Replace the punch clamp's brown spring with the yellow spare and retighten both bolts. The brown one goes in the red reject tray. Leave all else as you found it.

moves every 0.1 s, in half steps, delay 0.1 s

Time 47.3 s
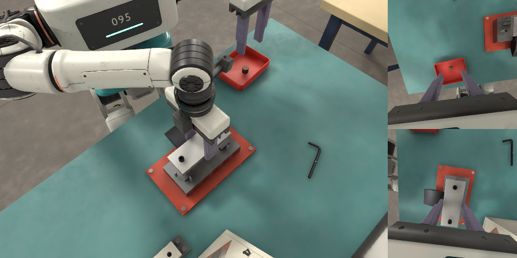C560 R494642317500600500565500424056e420579325 L530632387499600499424499435058e566587450

hold
hold
hold
hold
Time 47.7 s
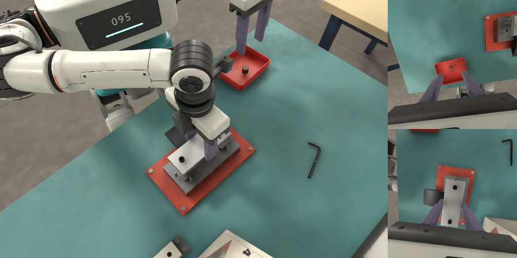C560 R495641317500600500565500424056e420579325 L530632387499600499424499435061e566587450

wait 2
R498498502
R498502500
R500508500
R500512500
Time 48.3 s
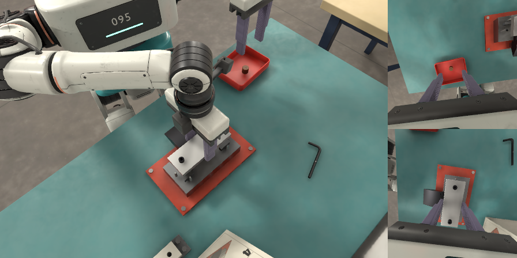C560 R494642317500600500565500424056e420579325 L530632387500600500424499435061e566587450

R500512500
R500512500
R498512500
R498510500
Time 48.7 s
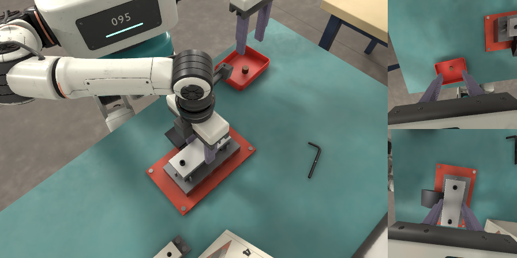C560 R494647317500600500565500424056e420580324 L530632387500600500424499435061e566587450

R500506500
R500506502500500500510
hold
hold
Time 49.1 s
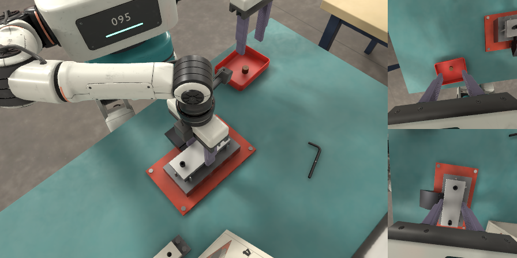C560 R494649317500600500565500424059e419582323 L530632387500600500424499435061e566587450

hold
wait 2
R500494500
R500488502500500500497
R505474505
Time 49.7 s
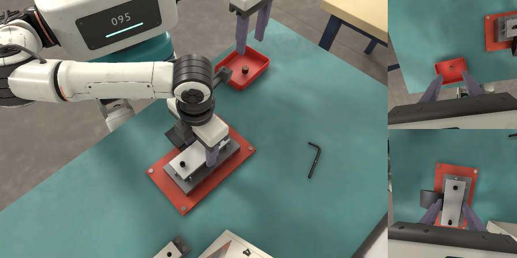C560 R494648317500600500565500424066e419581324 L530632387500600500424499435061e566587450

R512468510500500500472
R528472523
R543484537500500500479
R543502537
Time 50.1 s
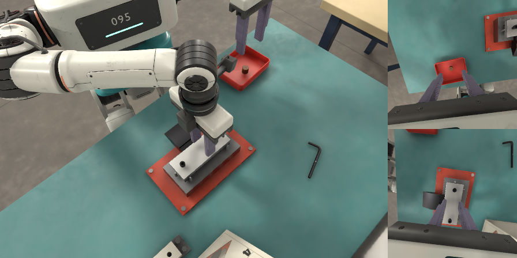C560 R497642320500600500565500424038e423579327 L530632387500600500424499435061e566587450

R535518528
R519522515
R505516505500498500495
R495510505
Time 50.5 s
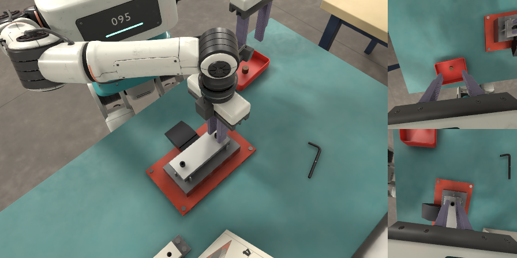C560 R505645326500600500565500424021e430581331 L530632387500600500424499435061e566587450

R489504508
R480500499
R474500488
R482500479
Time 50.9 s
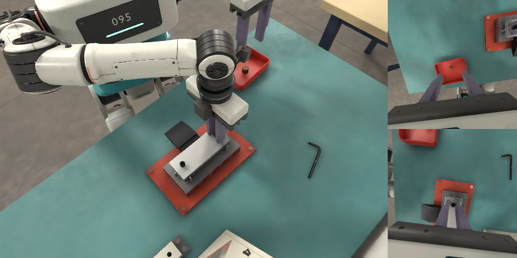C560 R504646326501600499565499424018e428581329 L530632387499600500424499435061e566587450

R504500479
R523500494
R531500513
R541500525
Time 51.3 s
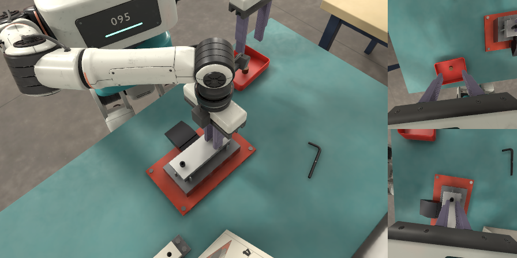C560 R502646322499600500565501424018e429582330 L529632387500600499424499435061e566587450

R539500524
R516500522
R491500518
R476500504
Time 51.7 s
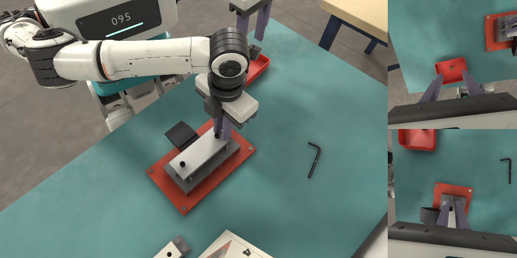C560 R508646328499600500566501424016e434583334 L530632387500600500424499435061e566587450

R471498487
R461498476e468488481
R456498471
R482498479
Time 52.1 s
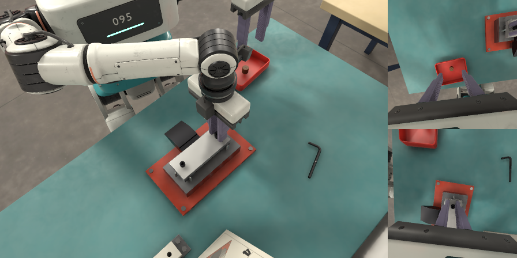C560 R504646326501600500566499425018e428581329 L530632387499600499424499435061e566587450

R507500483
R523500494
R528502511
R538502522
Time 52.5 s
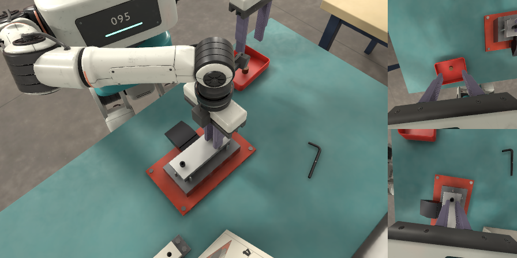C560 R503646323499600500566501424018e429582330 L530632387500600499424499435061e566587450

R536500522
R516500522
R493500519
R476500504
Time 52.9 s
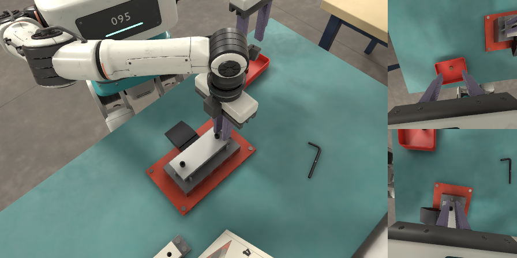C560 R508646328499600500566501424016e434583334 L530632387500600500424499435061e566587450

R471498487
R461498474
R456498469
R482498479
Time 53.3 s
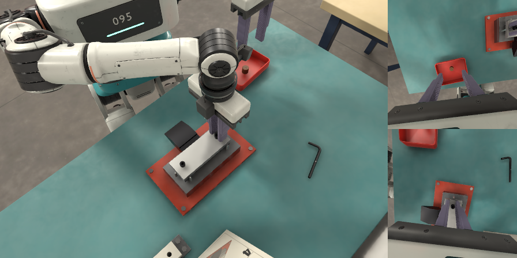C560 R504646326501600499566499425018e428581329 L530632387499600499424499435061e566587450

R507500483
R523502494
R528502511
R538502522
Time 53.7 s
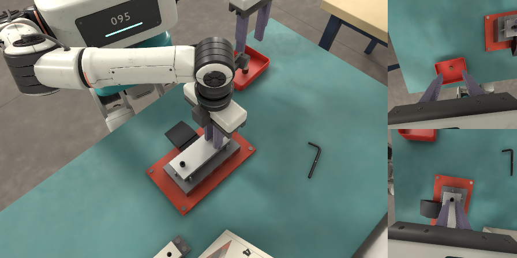C560 R503646323499600501566501425018e429582330 L529632387500600499424499435061e566587450

R536500520
R516500522
R493500519
R477500506
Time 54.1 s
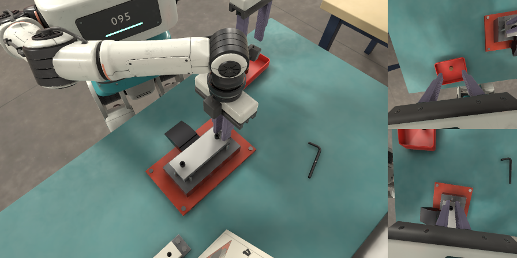C560 R508646328499600500566501424016e434583333 L530632387500600500424499435061e566587450

R471498487
R461498474
R456498467
R480498477
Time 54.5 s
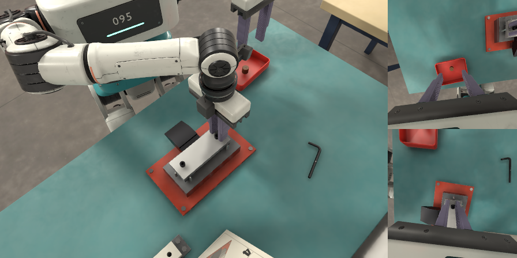C560 R504646326502600500566499425018e428581329 L530632387499600499424499435061e566587450

R505500481
R523502494
R528502511
R536502522
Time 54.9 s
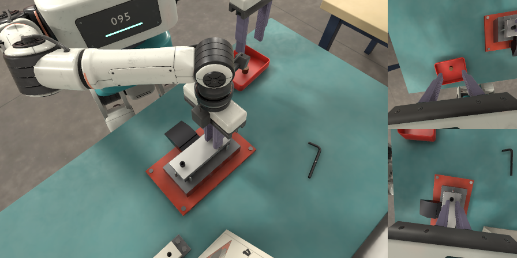C560 R503646322499600500565501424018e429583330 L530632387500600499424499435061e566587450

R542502531
R534502543 L507502503500498500500
R522502547e485484496
R486500511 L502500502500500500500
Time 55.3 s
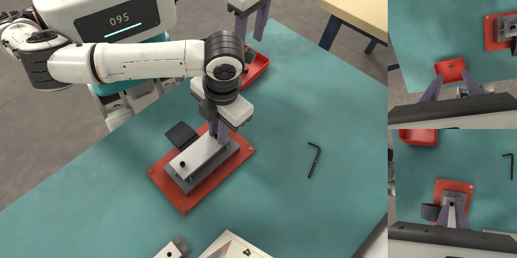C560 R507646327498600500566501425016e433583333 L530632387500600500424500434061e566587450

R472498491 L495498497
R467498483
R461500476
R475500472501504504500 L494498499
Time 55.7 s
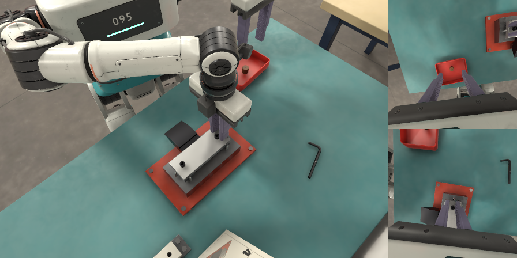C560 R506646327502600500566499425019e429581330 L531632387500600500425500434061e566587450

R500500478
R521500494 L500500502
R524502510500500502504
R519502517
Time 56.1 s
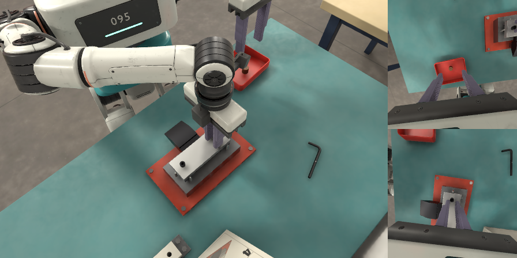C560 R503646323499600500565501424018e429582330 L529632387500600500424500435061e566587449

R514502520
R507502515 L505502503
R498498502 L500500500
R498498498500500498500
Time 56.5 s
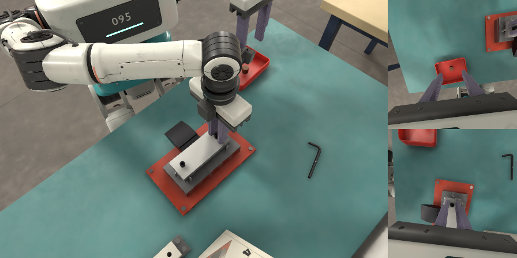C560 R505646326499600500565501424021e431582331 L530632388500600500425500434061e566587450

hold
hold
R500500500500500500479
hold
hold
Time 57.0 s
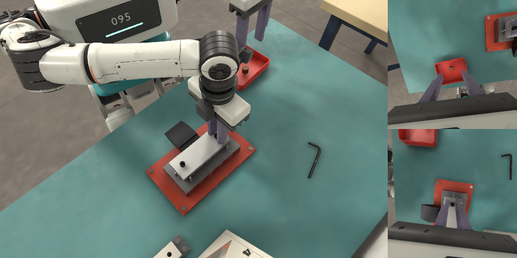C560 R505646326500600500565500424021e430582331 L530632387500600500425500434061e566587450

hold
hold
hold
R500500500500508500500
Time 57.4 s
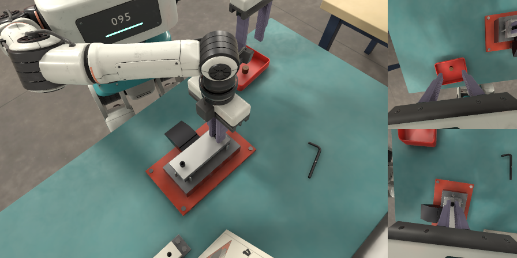C560 R505646326500600500565500424012e430582331 L530632387500600500424500434061e566587450

R500500500500548500500
R500500500500592500500
R500502500500612500500
R500502500500616500500
